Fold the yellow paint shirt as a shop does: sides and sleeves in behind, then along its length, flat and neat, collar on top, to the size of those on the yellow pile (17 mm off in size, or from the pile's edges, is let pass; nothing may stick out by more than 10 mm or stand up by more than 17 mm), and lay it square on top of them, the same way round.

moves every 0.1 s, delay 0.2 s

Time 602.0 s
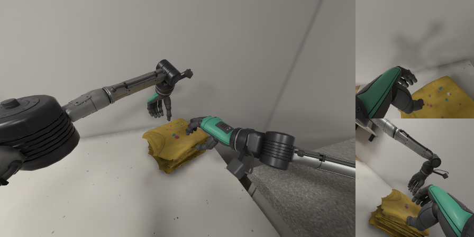C532 R510575332456579544451439562043t515518625i521576626m504576625r487577621l472579609e619549256 L486577378514599494561487422047t515484624i521422626m504422625r487422621l472419609e443534293 E498522

R484511492502500502500t500499500i500501500m500501500r500501500l500501500 L502507504
R486511493502500501500t501495500i500505500m500505500r500505500l500505500 L503507503
R487510494502500501500m500503500e494510507 L502505503
R492506497e496505505 L501503502
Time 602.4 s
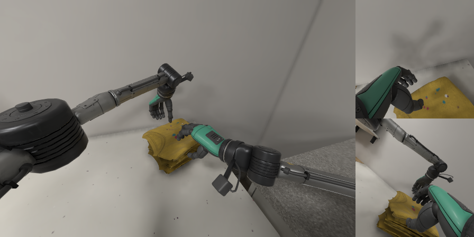C532 R505579329455577545452436560049t515515625i521579626m504579626r487580621l472582609e616555258 L487580380514599494561486422047t515484624i521422626m504422625r487422621l472419609e446536293 E498522

hold
L500499500500500500500
hold
hold
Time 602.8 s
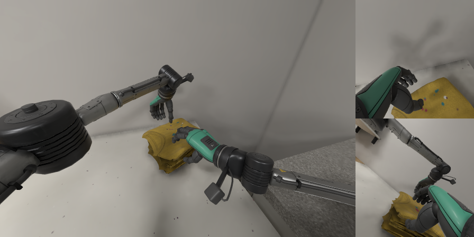C532 R503581328455576546452435560054t515512625i521582626m504582625r487582622l472584609e615556260 L487581380514599494561486422047t515484624i521422626m504422625r487422621l472419609e447536293 E498522

L500500500t500499500i500502500m500502500r500502500l500502500
L501502500t500496500i500503500
L502504500t500499500i500502500
L503505500
L503505500501500500500t499500500i500501500m500501500
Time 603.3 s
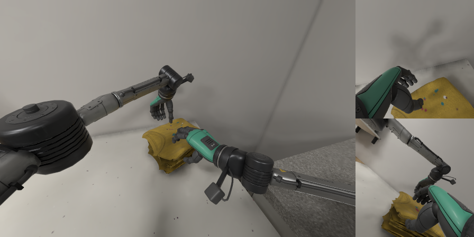C532 R503581328455576546452435560054t515512625i521582626m504582625r487582622l472584609e615556260 L488582380514599493561486422042t515481624i521424626m504424625r487424621l472421609e447537293 E498522

L502505500t500499500r500501500l500501500
L502505500501500501500e501499500
L502505500501500501500l500501500
L503505500501500501500
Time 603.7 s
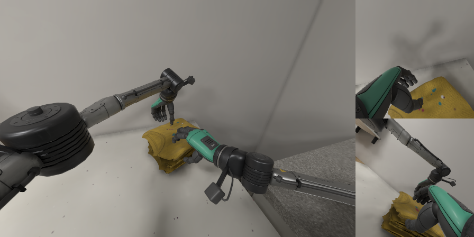C532 R503581328455576546452435560054t515512625i521582626m504582625r487582622l472584609e615556260 L489584380513599494561487422042t515481624i521425626m504425625r487424621l472422609e448537293 E498522

L503505500501500501500
L502505499502500501500
L501506498502500501500
L501506498503500502500
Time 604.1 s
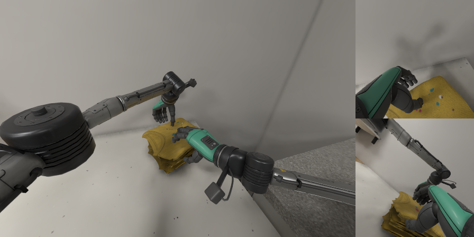C532 R503581328455576546452435560054t515512625i521582626m504582625r487582622l472584609e615556259 L490586380512599496562490422041t515481624i521425626m504425625r487425621l472422609e448538293 E498522

L502505498504500503500
L502503497503500503500
L502501496502500502500
L503500496
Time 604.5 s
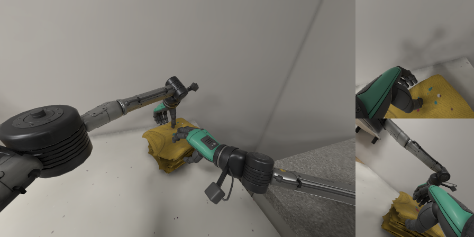C532 R503581328455576546452435560054t515512625i521582626m504582625r487582622l472584609e615556259 L490588380508600501562496422041t515481624i521425626m504425625r487425621l472422609e446539293 E498522

L503500496t500501500
L503500497
L502500497t500502500
L503500496
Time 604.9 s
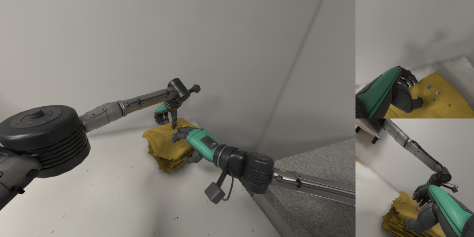C532 R503581328455576546452435560054t515512625i521582626m504582625r487582622l472584609e615556260 L491588378508600502562497422040t515480624i521425626m504425625r487425621l472422609e446539293 E498522

L503500496
L503500496
L502500497
L502500497t499502500
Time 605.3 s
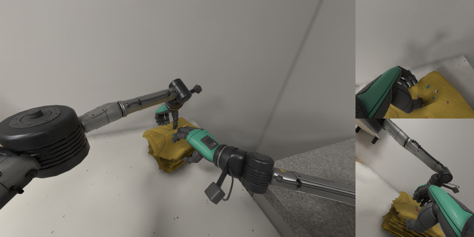C532 R503581328455576546452435560054t515512625i521582626m504582625r487582622l472584609e615556260 L492588377508600502562497422041t515480624i521425626m504425625r487425621l472422609e445539293 E498522

hold
hold
hold
Lt500502501
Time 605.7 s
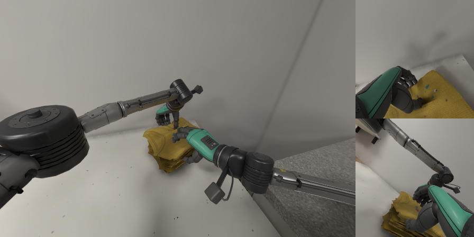C532 R503581328455576546452435560054t515512625i521582626m504582625r487582622l472584609e615556259 L493588376508600502562497422041t515481624i521425626m504425625r487425621l472422609e445539293 E498522

hold
L499499500499500499500
L498498502496500497500t500503500
L497497504493500494500
L497496506492500493500
L496496507492500494500t500500499
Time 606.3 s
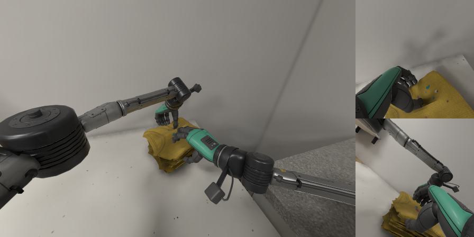C532 R503581328455576546452435560054t515512625i521582626m504582625r487582622l472584609e615556260 L492588377512599496562490422043t515483625i521425626m504425625r487425621l472422609e446539293 E498522

L495495507495500496500t500498500
L494493506498500498500i500499500
L493490505500500500500t500499500
L493488503501500501500t500501500m500499500r500499500l500499500
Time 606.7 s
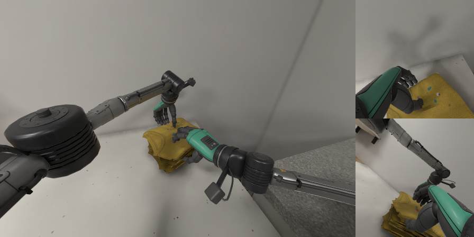C532 R503581328455576546452435560054t515512625i521582626m504582625r487582622l472584609e615556259 L490585379518598488561480423042t515482625i521425626m504425625r487425621l472422609e451538293 E498522

L491486499502500502500i500499500
L489487496502500502500t500502500i500498500m500498500r500498500l500498500
L488490494502500501500
L487493491
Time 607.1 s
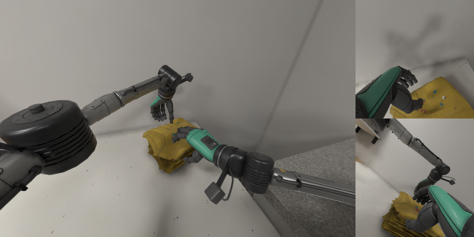C532 R503581328455576546452435560054t515512625i521582626m504582625r487582622l472584609e615556260 L486580379516598491561483423045t515483624i521423626m504423625r487423621l472421609e447536293 E498522

L485495488e470495498
L483497487501500501500
L481499485
L480500485
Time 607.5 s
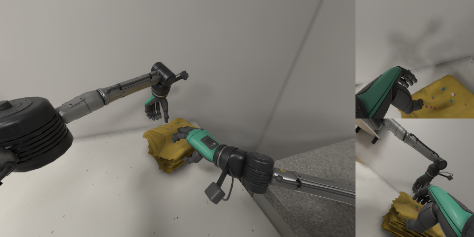C532 R503581328455576546452435560054t515512625i521582626m504582625r487582622l472584609e615556260 L480579375515599493561485422046t515484624i521423626m504423625r487423621l472420609e435534292 E498522

L481502486500500500500
L483503487500500501500
L486504488
L489504491
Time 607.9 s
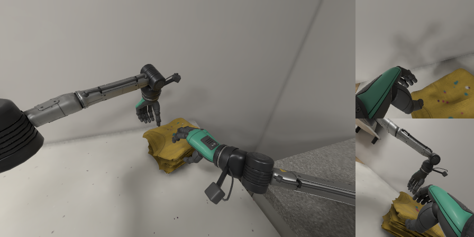C532 R503581328455576546452435560054t515512625i521582626m504582625r487582622l472584609e615556259 L473579369514599494561486422046t515484624i521423626m504423625r487423621l472420609e423535290 E498522

L494503495500500500500
hold
L500500500
hold
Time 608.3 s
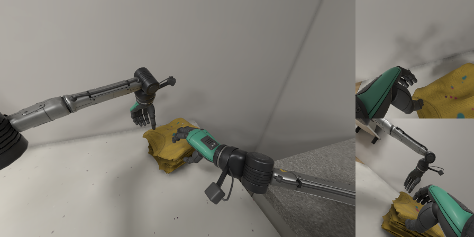C532 R503581328455576546452435560054t515512625i521582626m504582625r487582622l472584609e615556260 L470581368514599494561486422046t515484624i521423626m504423625r487423621l472420609e419536289 E498522

Lt500499500i500501500r500502500l500502500
L500502502497500498500t500494499i500503499m500502499
L500504503495500496500t500498500i500502500m500503500
L499505504494500495500t500496500i500502500m500501500
L499505504494500495500t500501500i500500501
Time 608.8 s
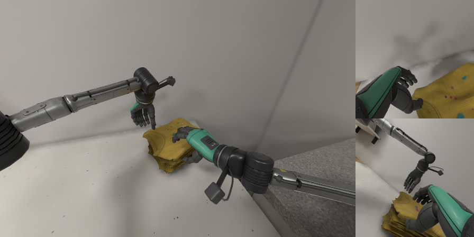C532 R503581328455576546452435560054t515512625i521582626m504582625r487582622l472584609e615556260 L470581368517598490561482423041t515480624i521425625m504424625r487424621l472422609e420536289 E498522

L499505503494500495500t500499500i500501500m500501500r500501500l500501500
L499506502494500495500t500501500
L498506502494500495500
L499506501494500495500
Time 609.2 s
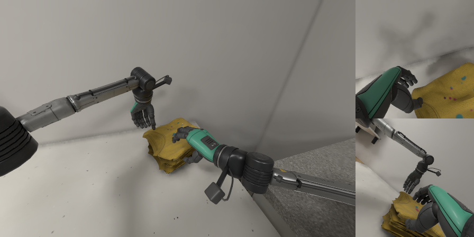C532 R503581328455576546452435560054t515512625i521582626m504582625r487582622l472584609e615556260 L470584369523595481559471425039t515480624i521426626m504425625r487425621l472423609e423538290 E498522

L500505500495500496500
L501505498496500497500
L502504496499500500500
L503503495503500502500
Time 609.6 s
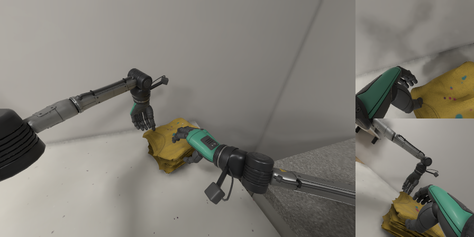C532 R503581328455576546452435560054t515512625i521582626m504582625r487582622l472584609e615556259 L470586369529592474557462427040t515480624i521426625m504426625r487425621l472423609e424540290 E498522

L504502495506500505500
L504501494508500506500
L505501494509500507500e492495497
L505501493510500508500
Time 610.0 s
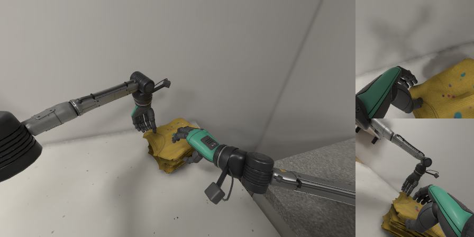C532 R503581328455576546452435560054t515512625i521582626m504582625r487582622l472584609e615556260 L472587367524595481559470425040t515480624i521426625m504426625r487425621l472423609e422540290 E498522

L505502493511500509500
L505502493511500509500
L504502495509500507500
L504501495506500505500
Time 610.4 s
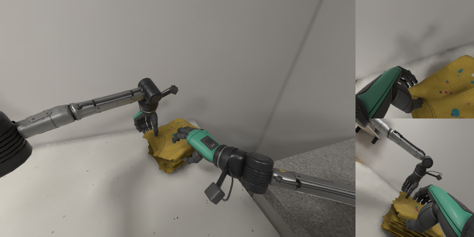C532 R503581328455576546452435560054t515512625i521582626m504582625r487582622l472584609e615556260 L473588365512599496562489422040t515480624i521426625m504426625r487425621l472423609e419539289 E498522

L503500496504500503500
L503500496502500502500
L503501496502500501500
L504501496502500502500
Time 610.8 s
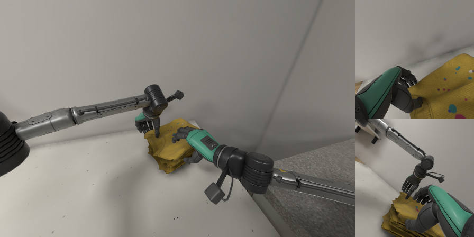C532 R503581328455576546452435560054t515512625i521582626m504582625r487582622l472584609e615556260 L474588364507600503562498422038t515479624i521426625m504426625r487425621l472423609e419538289 E498522

L503501496t500502501
L503501496501500501500
L502501497t500504501
Lt500505501
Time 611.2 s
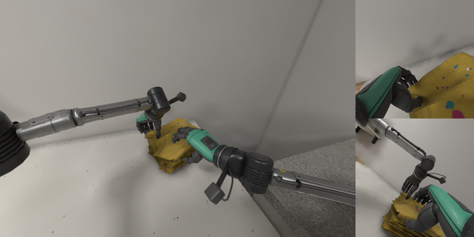C532 R503581328455576546452435560054t515512625i521582626m504582625r487582622l472584609e615556260 L475588363505600505562501422036t515477624i521426625m504426625r487425621l472423609e419538289 E498522

Lt500506501
L501501499t499506501
Lt499506500
Lt499506500
Lt500506500
hold
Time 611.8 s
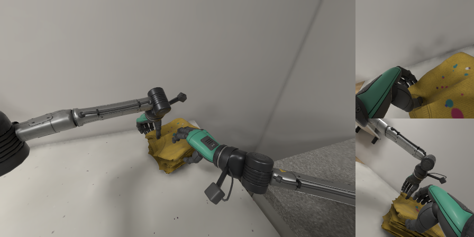C532 R503581328455576546452435560054t515512625i521582626m504582625r487582622l472584609e615556260 L475588362505600505562501422038t515479624i521426625m504426625r487425621l472423609e419538289 E498522

Lt500505500
hold
L500500500496500497500
L500499501490501492500
L498498504487501490500t500497500i500503500m500501500r500506500l500506500
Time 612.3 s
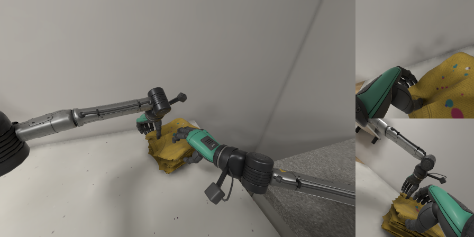C532 R503581328455576546452435560054t515512625i521582626m504582625r487582622l472584609e615556260 L476588362506600503562499422041t515482624i521426625m504426625r487425621l472423609e419538289 E498522

L496496506488500490500t501490499i500505499m500502500
L494496507489500491500t501487498i500506499m500503499
L493496507490500492500r500503500l500503500
L493495508492500494500t500498500m500502500r500503500l500503500
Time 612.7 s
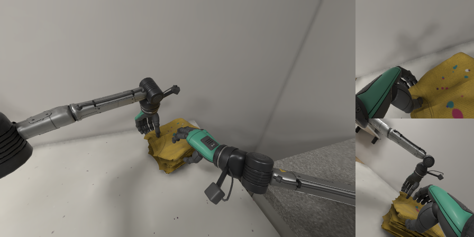C532 R503581328455576546452435560054t515512625i521582626m504582625r487582622l472584609e615556260 L475587364520597486560477423031t516475623i521431625m504428625r487431621l472429609e420539289 E498522

L494493508494500496500
L495490507497500498500t500503501i500499500r500500501l501500500
L496486505t500504501i500498501r500497500l500497500
L498482503t499510501i500491501m500494500r500490500l500490500
